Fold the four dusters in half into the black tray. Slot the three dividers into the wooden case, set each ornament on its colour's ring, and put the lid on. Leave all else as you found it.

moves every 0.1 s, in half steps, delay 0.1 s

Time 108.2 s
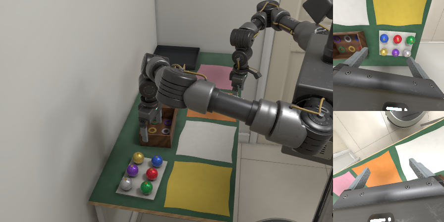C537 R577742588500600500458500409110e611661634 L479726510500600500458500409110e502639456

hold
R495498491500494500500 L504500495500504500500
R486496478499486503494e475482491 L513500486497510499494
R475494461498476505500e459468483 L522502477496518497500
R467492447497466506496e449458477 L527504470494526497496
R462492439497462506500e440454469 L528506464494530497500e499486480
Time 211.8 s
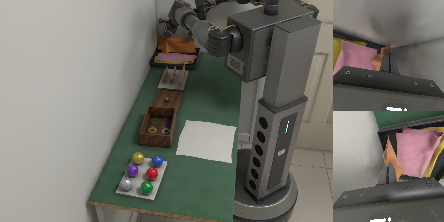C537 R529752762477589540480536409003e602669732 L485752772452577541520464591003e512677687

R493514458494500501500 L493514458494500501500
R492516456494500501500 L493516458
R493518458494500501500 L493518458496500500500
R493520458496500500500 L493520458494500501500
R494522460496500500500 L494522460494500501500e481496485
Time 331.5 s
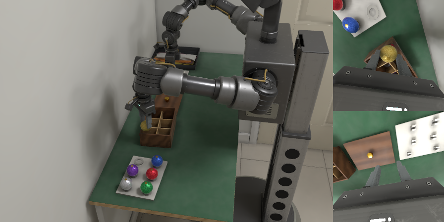C537 R500746650500600500521500598045e540652689 L469750552500600500444500583046e482656496

L519498565
L517500566
L516508564
L513520559
L511540542
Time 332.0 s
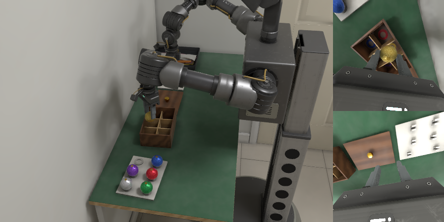C537 R500746650500600500521500598045e540652689 L473751568500600500444500583046e483657511

L506552524
L502550508
L499536503
L500520500
hold
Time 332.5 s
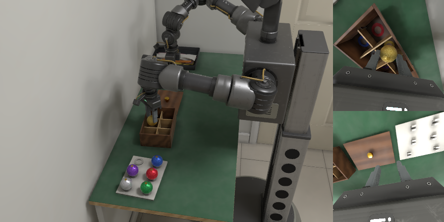C537 R500746650500600500521500598045e540652689 L474761573500600500444500583046e482665518

hold
hold
L500500500
L500504500
L498508501500502500500
L498512501
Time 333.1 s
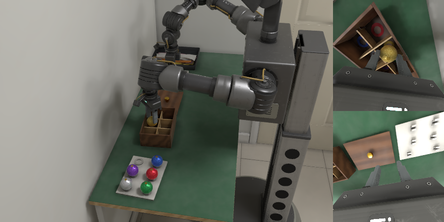C537 R500746650500600500521500598045e540652689 L474762573500600500444500583046e482666518

L500512500
L500512500
L500512500
L500512500
L502510499e502502508
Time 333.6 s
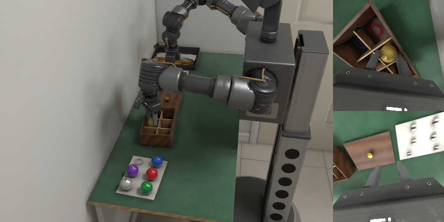C537 R500746650500600500521500598045e540652689 L474765573500600500445500584046e482668519

L502508499
L500506500
L500508500
L500508500
L502508499
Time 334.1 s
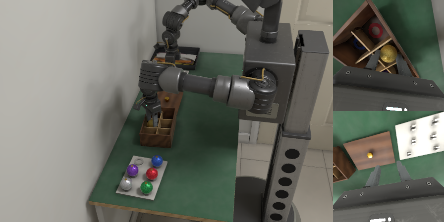C537 R500746650500600500521500598045e540652689 L474768573500600500445500584046e482669520

L500506500
L500506500
L500506500
L500508500
L500506500
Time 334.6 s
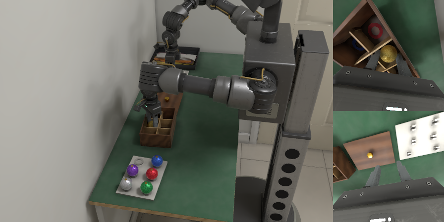C537 R500746650500600500521500598045e540652689 L474769573500600500445500584046e482670520

L500506500
L500504500
L500504500
L500504500
hold
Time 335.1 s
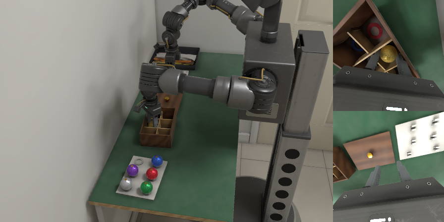C537 R500746650500600500521500598045e540652689 L474771573500600500445500584046e482671520

hold
L500502500500500500503
hold
hold
hold
hold
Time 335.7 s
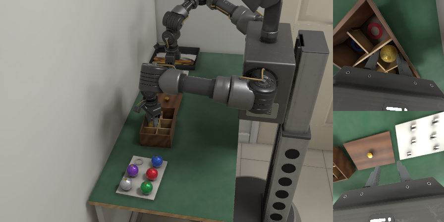C537 R500746650500600500521500598045e540652689 L474771573500600500445500584049e482671520

hold
hold
L502498499
L502494499499500498497
L502490499
L500488500
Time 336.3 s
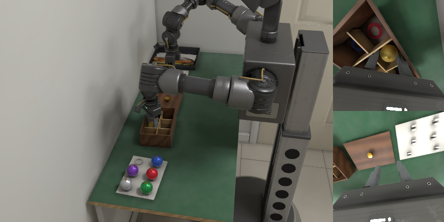C537 R500746650500600500521500598045e540652689 L474771573500600500445500584049e482671520

L500486500
L500482500
L500476500
L500468500
L500462500
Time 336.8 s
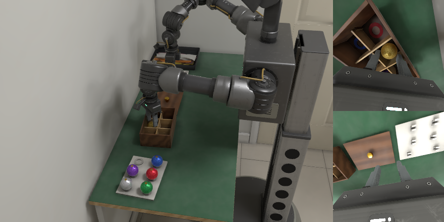C537 R500746650500600500521500598045e540652689 L474767573500600500445500584046e482669520

L500462500
L500474500
hold
hold
hold
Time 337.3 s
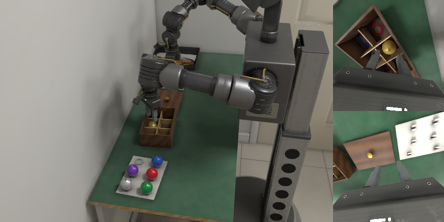C537 R500746650500600500521500598045e540652689 L474760573500600500445500584046e483664519

L499486485500500500506
L494474467502498499511
L487474441
L482486421503498496500e491482416
L478496408504498495500e493490406
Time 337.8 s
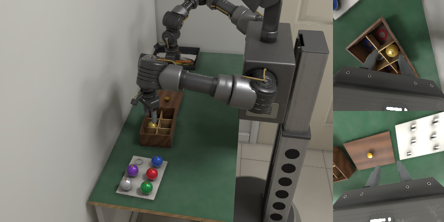C537 R500746650500600500521500598045e540652689 L473756565501600501444500583057e482661512

L475498407503498494503e496494409
L473500408502498495500e500498411
L474500410503498496500e504500414
L474500410503498496500e507498417
L475500407503498496503e511496419
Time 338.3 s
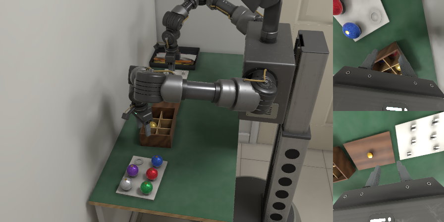C537 R500746650500600500521500598045e540652689 L466756543505600504443500582060e481660490

L476498409503498496500
L475500407
L473500408503498496500
L476500409502498495503
L477506410503498496500
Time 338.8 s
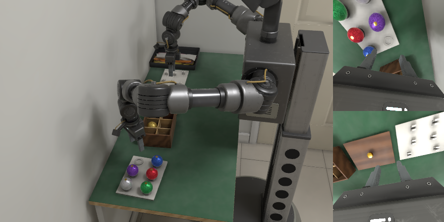C537 R500746650500600500521500598045e540652689 L460755520508599506442500581066e485660471

L479516414503498496500
L484542432503498496500
L490564456
L495566478
L498552492
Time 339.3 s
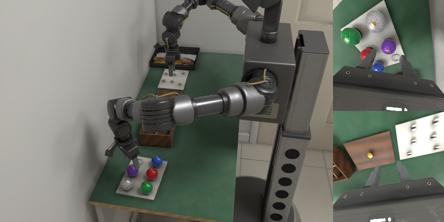C537 R500746650500600500521500598045e540652689 L456765503511599508441500581066e488665460

L500528500e498526496
hold
hold
hold
hold
L500500500500500500497
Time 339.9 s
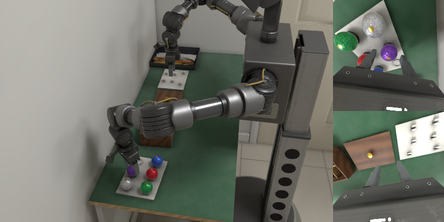C537 R500746650500600500521500598045e540652689 L455770503511599508441500580066e487671459

hold
L500500500
L498498501500500500497
hold
L501500502500500500497
hold
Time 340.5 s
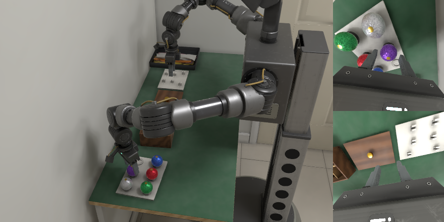C537 R500746650500600500521500598045e540652689 L455770503511599508441500581060e487671460

L500500500500500500497
hold
L500498500500500500497
hold
L502500499500500500497
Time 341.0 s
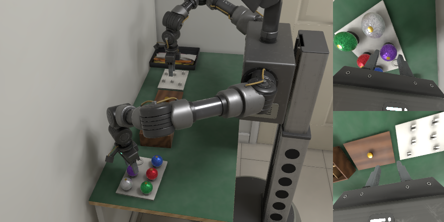C537 R500746650500600500521500598045e540652689 L455770503511599508441500581051e487671460

hold
L500500500500500500497
hold
L500500500500500500497
hold
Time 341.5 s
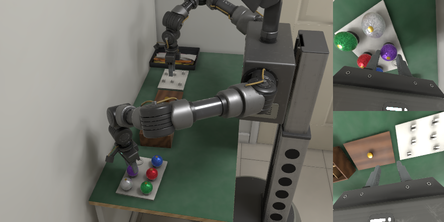C537 R500746650500600500521500598045e540652689 L455770503511599508441500580045e487671460

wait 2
L500498500
L500496500
L500492500
L500490500
hold
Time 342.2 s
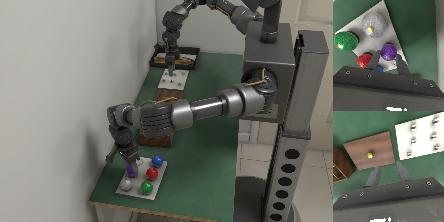C537 R500746650500600500521500598045e540652689 L455769503511599508441500581044e487670459

hold
hold
L500484500
L501464502
L503444505
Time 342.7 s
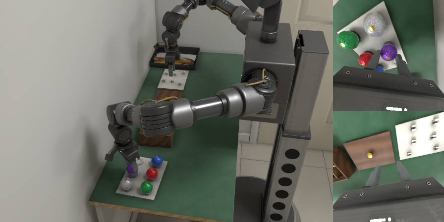C537 R500746650500600500521500598045e540652689 L455766503511599508441500580044e487669459

L506436511
L512438526
L517450541
L524462553499500498500
L528472560
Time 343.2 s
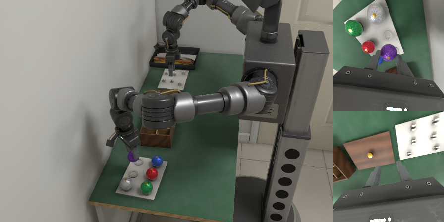C537 R500746650500600500521500598045e540652689 L458753509510599508441499580044e488662459

L530484564e489484535
L530492564
L529498566
L530500568
L529500566
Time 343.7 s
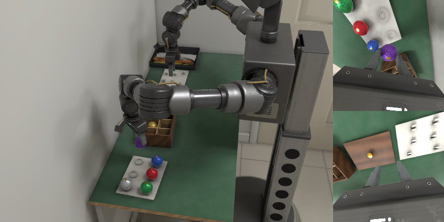C537 R500746650500600500521500598045e540652689 L465750525511599508440500580044e486659468

L530498564
L529498566
L531500565
L529500566
L529500566
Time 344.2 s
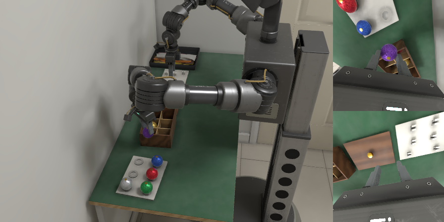C537 R500746650500600500521500598045e540652689 L472750541511599508441500580044e482660479

L529500566e494496556
L531500565
L531498565
L529498566
L529500566
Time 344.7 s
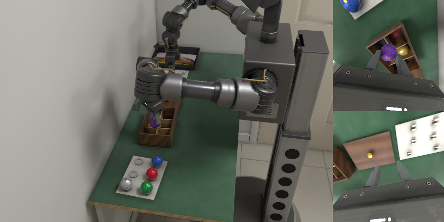C537 R500746650500600500521500598045e540652689 L480749557511599508441500580044e481660493

L529500566
L530500564
L529498566
L529498566
L529500566
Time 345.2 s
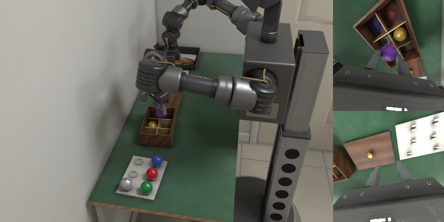C537 R500746650500600500521500598045e540652689 L487749574511599508441500580044e481661508

L529510562e512502560
L527520558e513512561
L520540541e508524544
L511554524e502542529
L502552508e498540513
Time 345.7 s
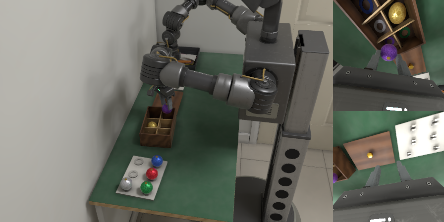C537 R500746650500600500521500598045e540652689 L493755587511599508441501580044e484664523

L500538500e497530504
L501522497e500514500
L502508499
hold
hold
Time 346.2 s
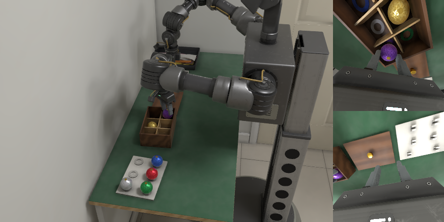C537 R500746650500600500521500598045e540653689 L493762587511599508441500580044e484670525

hold
L500502500
L501506502
L501510502
L500510500
L500512500
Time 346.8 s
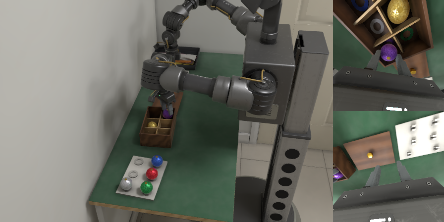C537 R500746650500600500521500598045e540653689 L493763588511599508441500580044e484671525

L500512500
L500512500
L499510498
L501510497
L500510500
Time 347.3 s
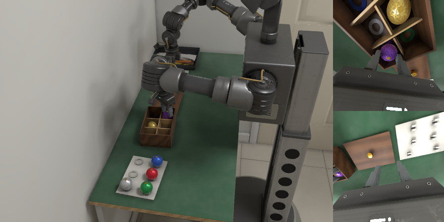C537 R500746650500600500521500598045e540653689 L493766588511599508441500580044e484673526

L500510500
L500508500
L500508500
L500508500
L502506499
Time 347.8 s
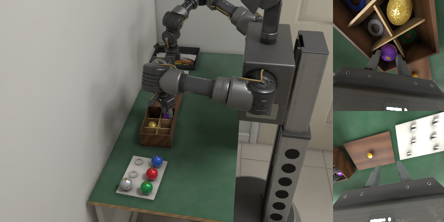C537 R500746650500600500521500598045e540653689 L493768588511599508441500580044e484674526

L502506499
L500506500
L500506500
L500506500
L500500500
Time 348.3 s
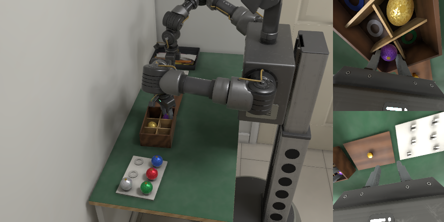C537 R500746650500600500521500598045e540653689 L493770588511599508441500580044e484676526

hold
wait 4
L500500500500500500503
hold
hold
hold
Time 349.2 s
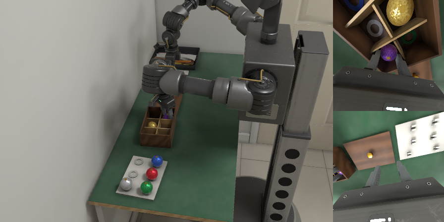C537 R500746650500600500521500598045e540653689 L493769588511599508441500580047e484676526

hold
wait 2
L500496500
L501494497500500500497
L501492497
L500490500
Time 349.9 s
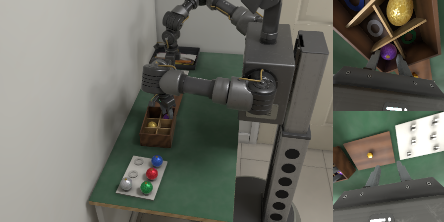C537 R500746650500600500521500598045e540653689 L493769588511599508441500580044e484675526

L500486500
L500482500
L502474499
L500468500
L500464500
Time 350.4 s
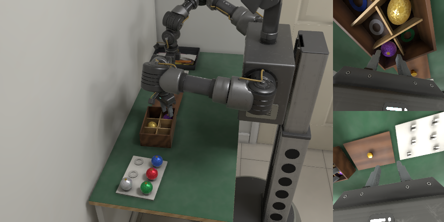C537 R500746650500600500521500598045e540653689 L493764588511599508441500580044e484673525

L500462500
L502474499
hold
hold
hold
L495490482500500500509
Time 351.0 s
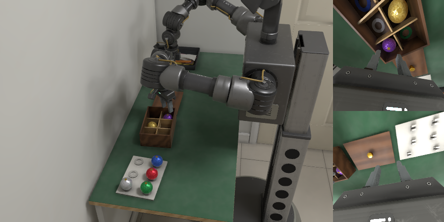C537 R500746650500600500521500598045e540653689 L493758588511599508441500580044e484668524

L491482462498500501513
L479482436497500504500
L472492419497502504512
L466498412497502504500e488486423
L463500411497502504500e490486419
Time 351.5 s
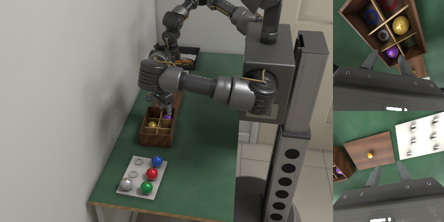C537 R500746650500600500521500598045e540653689 L490756577509599507441500581058e482666515

L462500412e495486423
L462500412
L460500413498500501503
L460500413496502502500
L460500413497502504500
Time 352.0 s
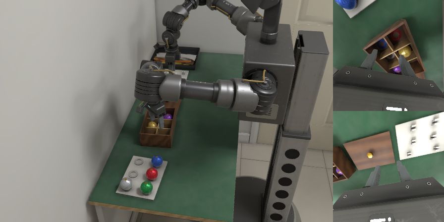C537 R500746650500600500521500598045e540653689 L480756555507600506442500581061e480663495

L462500412
L461500414499500503500
L460500413
L460500413496500502500e515492440
L460500413496500502503e517490443
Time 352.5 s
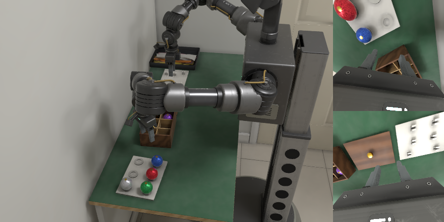C537 R500746650500600500521500598045e540653689 L470756534505600505442499582061e483663476

L460500413
L462500413499502503500
L462500412499502503500
L462500412497502504500
L461500414
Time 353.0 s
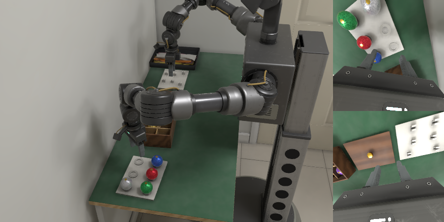C537 R500746650500600500521500598045e540653689 L460756512504600503443499582064e487662462

L462500413497500504503e519494463
L467506413496500505500
L472516415496502505500
L482542433497502504500
L489564454
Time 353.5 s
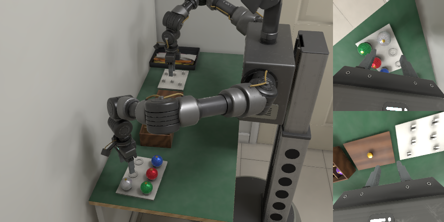C537 R500746650500600500521500598045e540653689 L452757491501600501444500583067e492662452

L495566478
L497550495
L500528500
L501510502
hold
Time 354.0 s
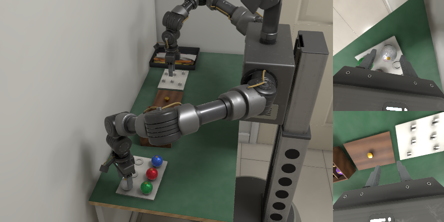C537 R500746650500600500521500598045e540653689 L450770484500600500444500583067e491670451

hold
hold
L501498502500500500497
L501496502500500500496
hold
hold
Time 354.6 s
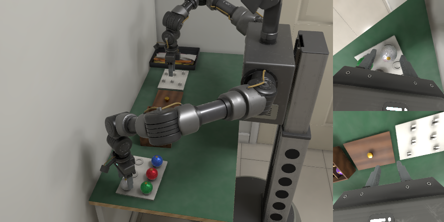C537 R500746650500600500521500598045e540653689 L450770485500600500444500583066e491670451

L500500500500500500497
hold
L500500500500500500497
hold
L500500500500500500497
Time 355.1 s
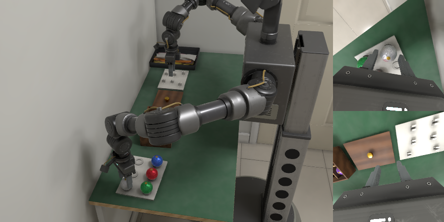C537 R500746650500600500521500598045e540653689 L450770485500600500444500583057e491670451

hold
L500500500500500500497
hold
L501500502500500500497
hold
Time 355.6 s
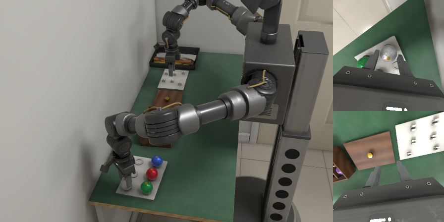C537 R500746650500600500521500598045e540653689 L450770485500600500444500583048e491670451

L500500500500500500497
hold
L500498500500500500497
hold
hold
hold
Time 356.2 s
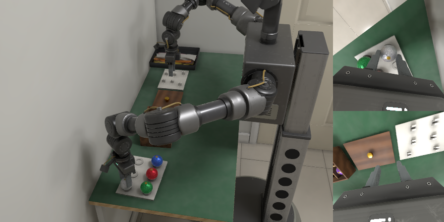C537 R500746650500600500521500598045e540653689 L450770485500600500444500583044e491670451

hold
L500484500
L501464502
L503444505
L506434511498500501500
L511436524e504458507
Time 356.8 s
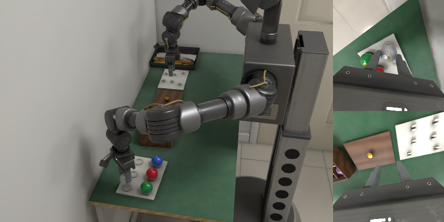C537 R500746650500600500521500598045e540653689 L450762485500600500444500583044e492667450

L518444538e500460513
L525456550
L528466560
L530480564
L531490565
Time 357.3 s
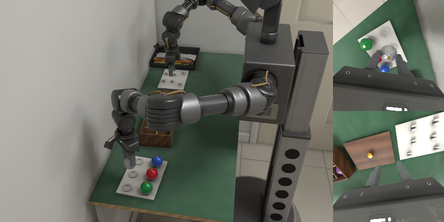C537 R500746650500600500521500598045e540653689 L455750496500600500444500583044e492658453

L532498567
L532500567
L532500567
L533500569e483492545
L534500568
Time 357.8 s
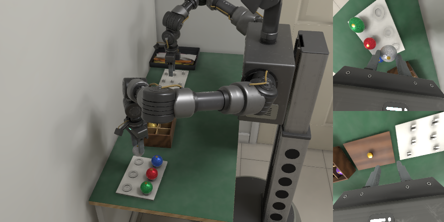C537 R500746650500600500521500598045e540653689 L464750514500600499444500583044e488657464

L532498567
L532500567
L532500567
L532500567
L532498567
